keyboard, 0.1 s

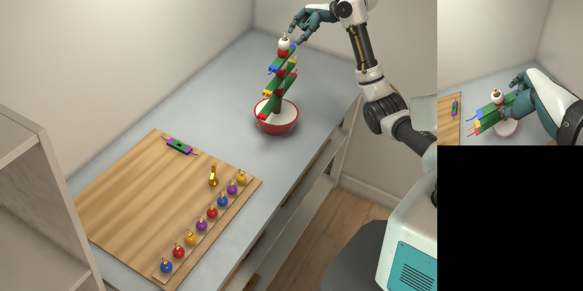R 231 718 1207, -59 79 -16, -25 0 97, 33, tips 15 13 124, 15 80 125, 6 43 74, -10 40 65, -22 39 59. Base. Camera 1074, 0 70 71, 100 0 0

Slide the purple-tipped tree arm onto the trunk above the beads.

> r3 s1 e2 x1
